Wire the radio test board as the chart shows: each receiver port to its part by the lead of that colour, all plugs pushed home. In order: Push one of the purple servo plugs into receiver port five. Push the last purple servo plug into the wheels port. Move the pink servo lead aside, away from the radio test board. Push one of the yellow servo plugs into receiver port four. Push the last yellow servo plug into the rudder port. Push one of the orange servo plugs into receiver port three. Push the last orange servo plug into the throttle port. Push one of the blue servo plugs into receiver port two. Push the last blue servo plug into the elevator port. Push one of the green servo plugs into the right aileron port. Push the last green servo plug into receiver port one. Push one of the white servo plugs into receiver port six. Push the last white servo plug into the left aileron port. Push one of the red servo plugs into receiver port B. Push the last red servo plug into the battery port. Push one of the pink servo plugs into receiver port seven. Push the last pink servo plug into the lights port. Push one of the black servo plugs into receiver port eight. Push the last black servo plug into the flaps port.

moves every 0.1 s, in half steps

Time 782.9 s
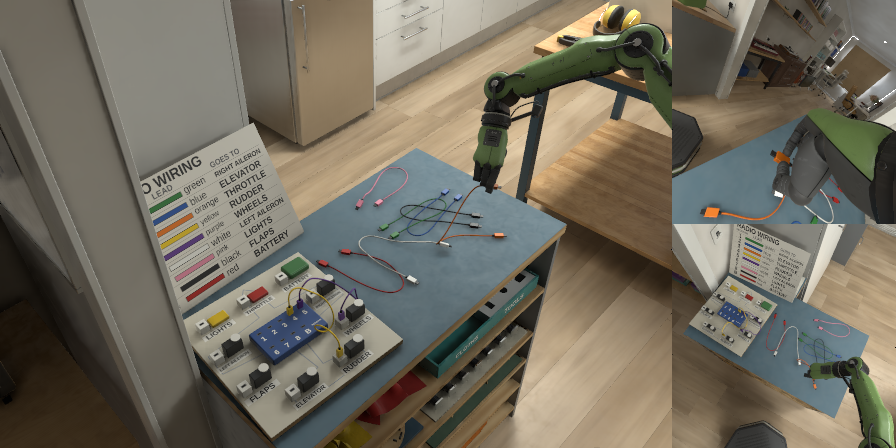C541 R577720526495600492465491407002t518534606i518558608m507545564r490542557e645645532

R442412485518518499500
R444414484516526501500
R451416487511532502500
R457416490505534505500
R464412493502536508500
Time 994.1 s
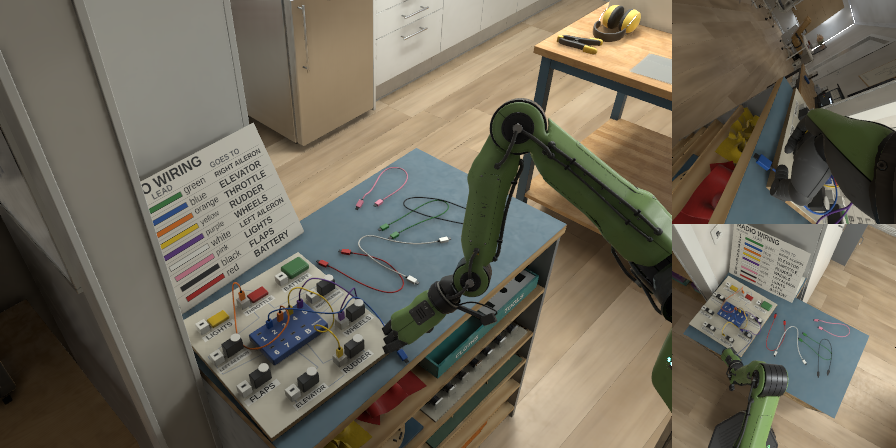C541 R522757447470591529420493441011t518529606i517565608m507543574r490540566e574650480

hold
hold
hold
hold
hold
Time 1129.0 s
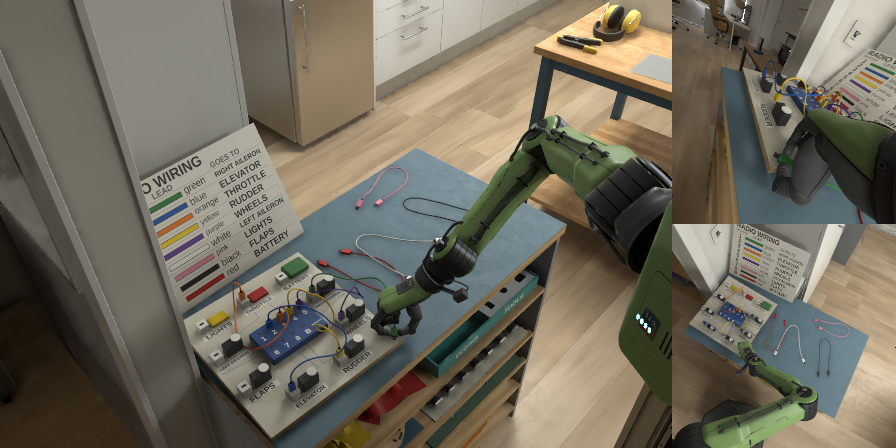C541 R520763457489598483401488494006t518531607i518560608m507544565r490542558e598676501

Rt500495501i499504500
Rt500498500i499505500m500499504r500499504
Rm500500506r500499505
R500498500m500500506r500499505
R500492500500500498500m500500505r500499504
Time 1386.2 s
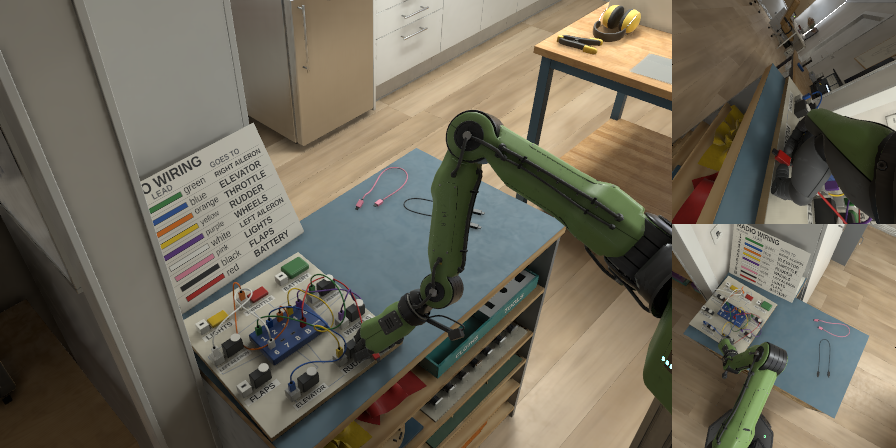C541 R508762445475593528413492451009t518530606i518564608m507544574r490540566e557659484

R500504500500500498500
hold
hold
hold
Rt500504500i500496500
Rt500505500i500495500
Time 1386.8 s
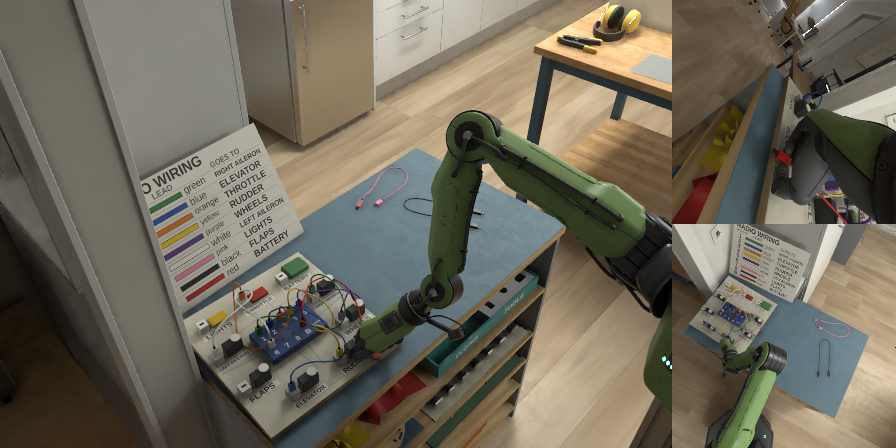C541 R508762445475593528413492451006t518532606i518562608m507544574r490540566e557659484

Ri500495500
Ri501495500
Rt500498500i500499499
Rt500500499i500497498m500500498r500500498
R500502500t501502498i501497497m500500497r500500497
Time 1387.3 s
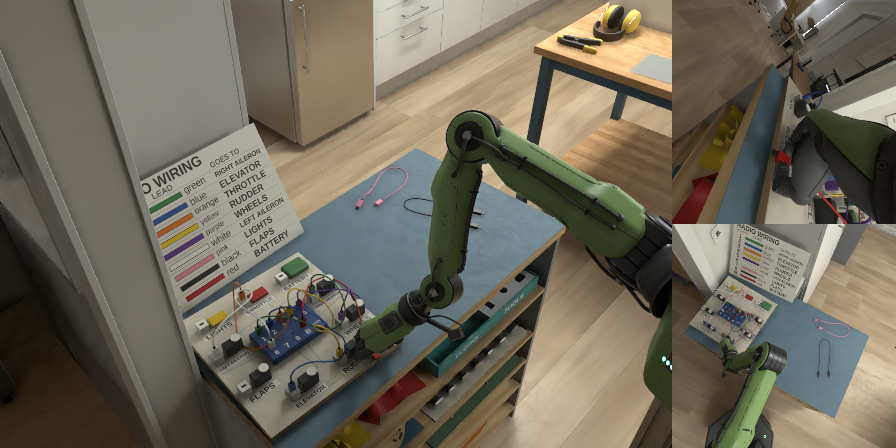C541 R508762445475593528413492451003t518533606i518558608m507544573r490541565e557659484

R500498500500500500500t501504498i501496498m500500497
R502490500499500504500m500500497r500500497
R502478500500500508500t500504499m500500497r500500497
R502468500500500512500t500502500i500497500m500500497r500500497
R502462500501500514500t500501500i500498500m500500497
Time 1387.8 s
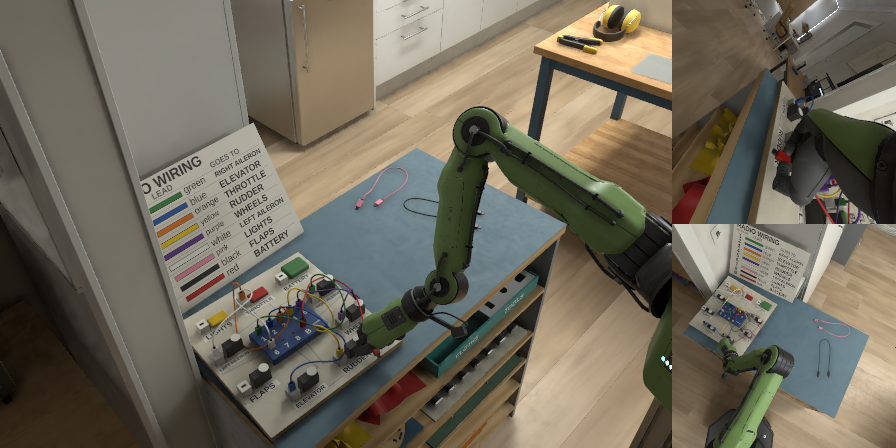C541 R508757445469591528414486451002t518534606i518558608m507544568r490541560e561661488

R500464500501500514500r500501499
R500476500500500510500
Rm500500501
hold
hold
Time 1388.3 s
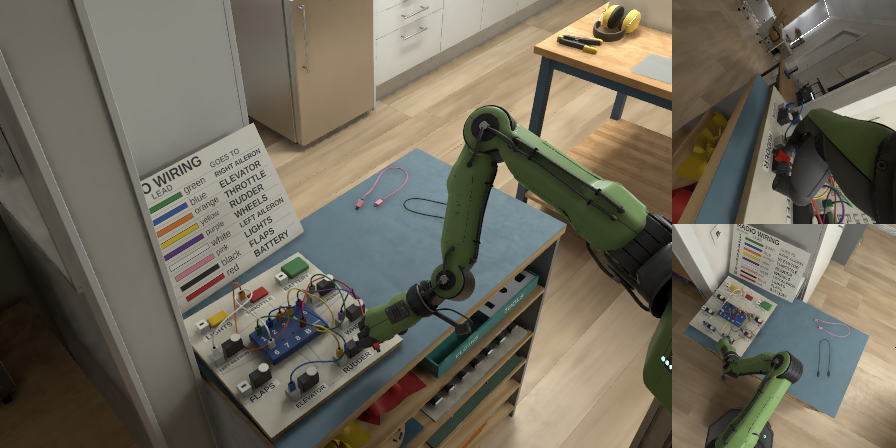C541 R508753445464589528415481451003t518534606i518558608m507544568r490542560e567665494

R512500510511506502500t500502498i501497498
R527500521519510504500t500503498m500500499
R534502526519510504500t500504498i501496498r500500499
R534506528517508503500t500503499m500500498
R534510526512506500500
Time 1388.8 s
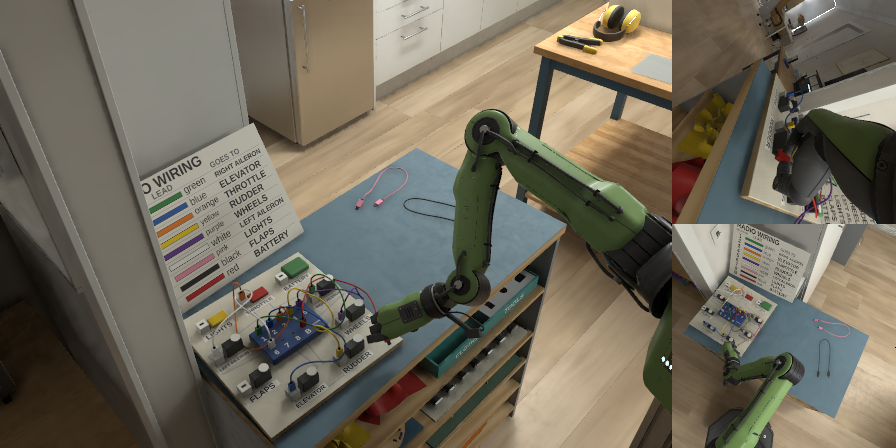C541 R513754450464584541412485454002t518534606i519558608m507544567r490542559e568667496

R529514521507506497500
R521510514506506497500
R514506509
R509506506
R507510507500500498500
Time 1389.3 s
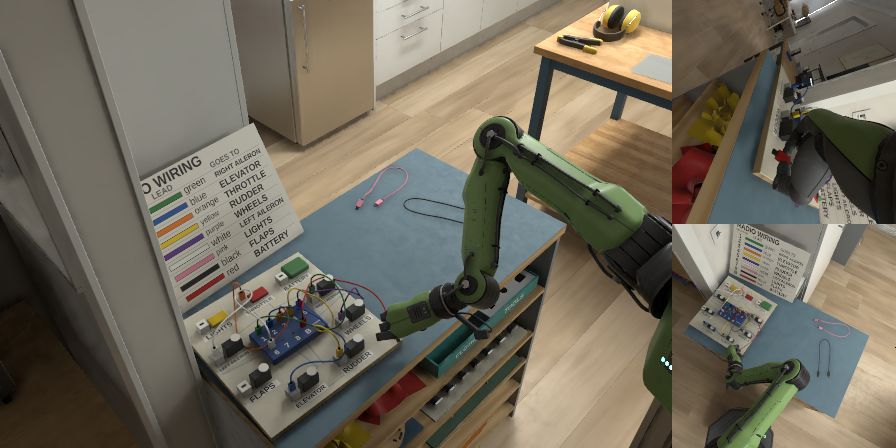C541 R519756454467582546411488457002t518534606i519558608m507544566r490542559e574675500

R505512507501500496500
R505514505501502496500
R502512502499500496500
R502512502496498499500
R503512504497498496500
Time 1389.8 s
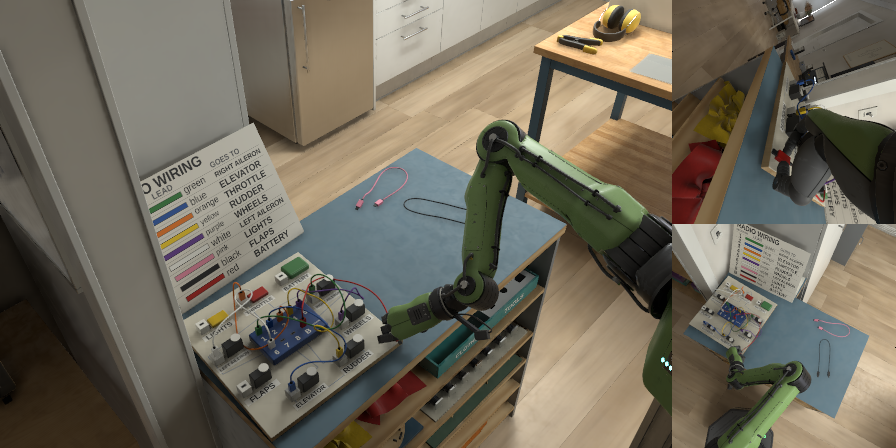C541 R519759455469583546410490457002t518534606i519558608m507544566r490542559e576677502

R501512504
R498508498501500496500t500504499i500495498r500501499
Rt500503499i500496498
hold
hold
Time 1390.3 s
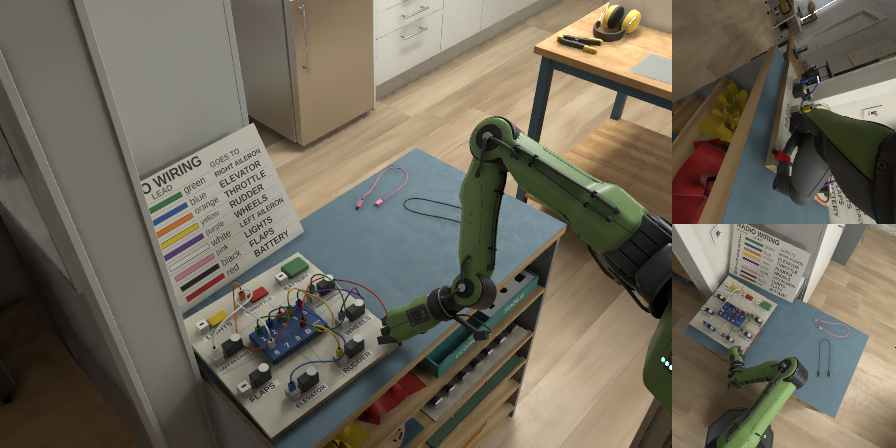C541 R520761455471584545410492456002t518534606i518558608m507544566r490542558e572674499

hold
hold
Rt500502499i500498499
Rt499500500i500499500
Rt500498500i500501500
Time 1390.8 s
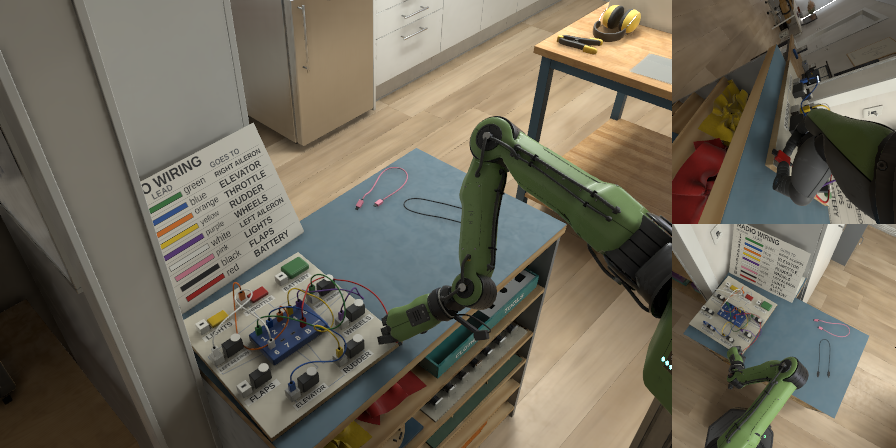C541 R520761456471584545410492457003t518533606i518558608m507544566r490542558e572673499

Rt500496501i500503500
Rt501496501i500504500
Rt500496500i499506500m500500502r500499502
Rt500499499m500500505r500499505
Rm500500506r500499505
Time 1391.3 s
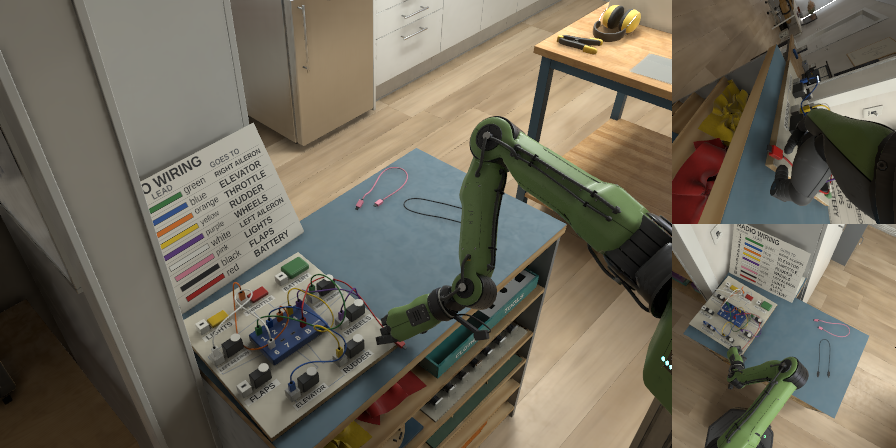C541 R520761456471584545410492456011t518529606i517565608m507544569r490541561e572673499

Rm500500505r500499505
Ri500500499m500500504
R500496498500500502500r500499502
R500488498501500504500
R502484498501500506500r500500501
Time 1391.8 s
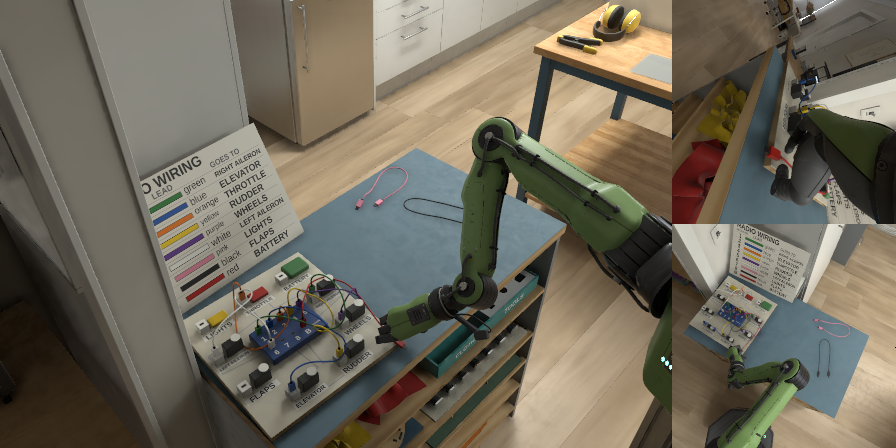C541 R520760455469584546410491457010t518529606i518565607m507544574r490540565e574675500

R501484496503502504500
R499484496503502504500
R497482494503500504500
R499482496501500506500
R502478500503500506500
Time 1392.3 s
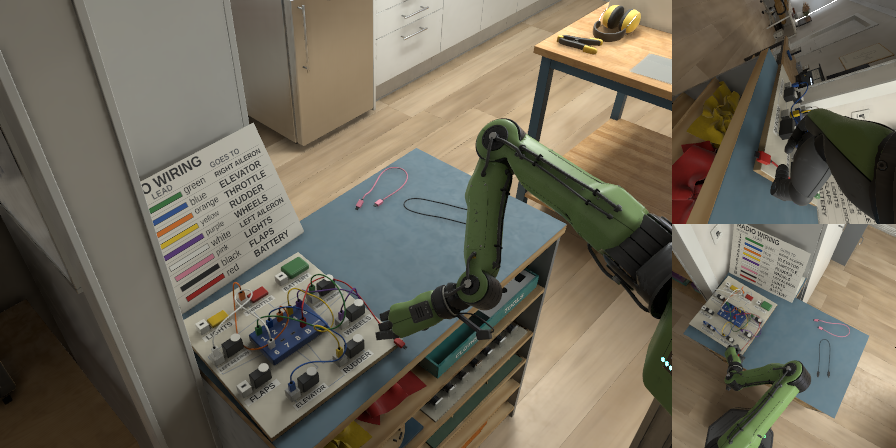C541 R519756454467582547410488457010t518529606i518565607m507544574r490540566e576677501

R502478498503502506500
R498478490
R498484490501500504500
R499492496
R502498502500500500500
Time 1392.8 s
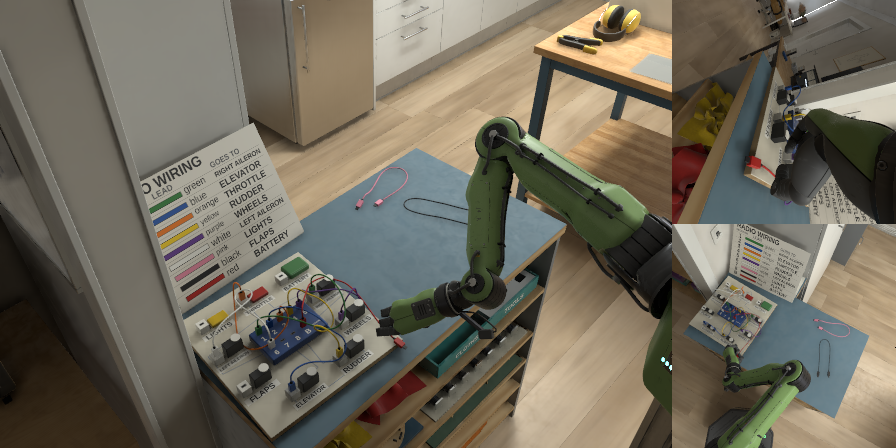C541 R519751453464580549411486457010t518529606i518565607m507544574r490540566e575675501

hold
hold
hold
R505512495501490496500t500502500i500499500
R508524488500482492500t500504499i501496499m500500498r500500498
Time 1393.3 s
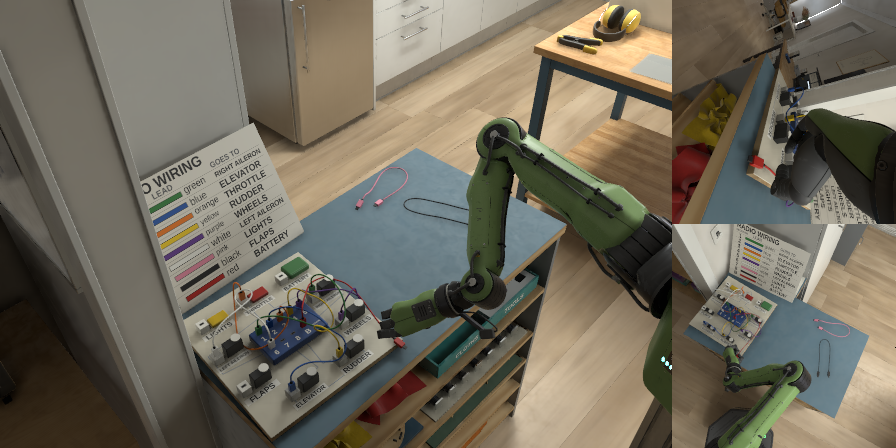C541 R520753453464580548412488454009t518530606i518565607m507544574r490540566e576676502

R506526489502482489500t500501500i500499500m499500500r499500500
R504520489504484489500r500500501
R504518489504486491500r500500501
R504518491501488494500m500500501
R506514497499490496500
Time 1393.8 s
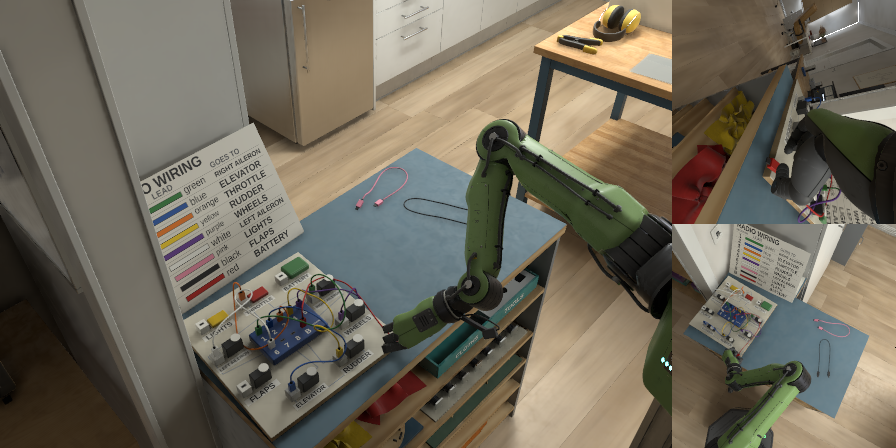C541 R521758450464582545418495442008t518531606i518564607m506543574r490540566e576677502

R504512499499492496500
R502514500499496494500
R500516500498498492500
R500516502
R501514506498498498500
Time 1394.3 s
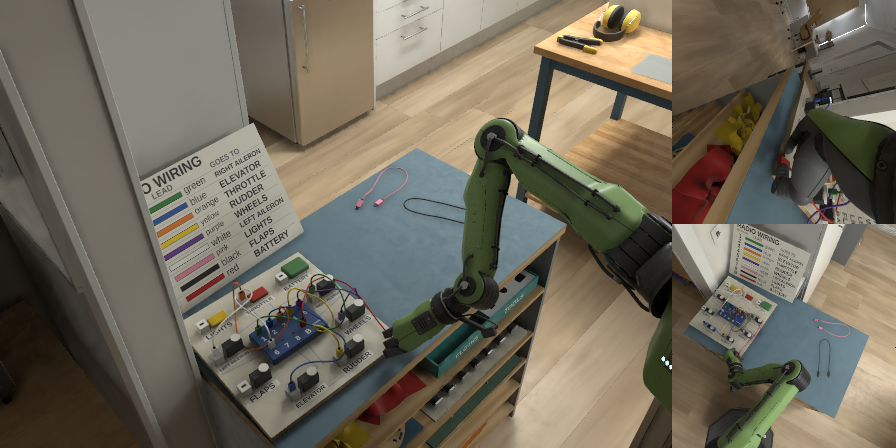C541 R522762450466583543420498440008t518531606i518564607m506543574r490540566e575676501

hold
R500502502
hold
hold
hold
